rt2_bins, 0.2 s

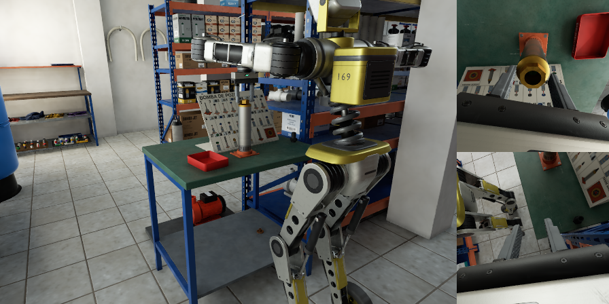R 298 -258 295, 5 57 -82, 100 -9 0, 40. L 442 90 256, 0 -1 -100, 22 98 -1, 56. Base. Camera -651 853 426, 81 -50 -30, -53 -85 -2

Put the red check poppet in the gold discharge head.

0 128 128 128 128 128 128 163 128 128 130 128 128 131 126 128 128 128
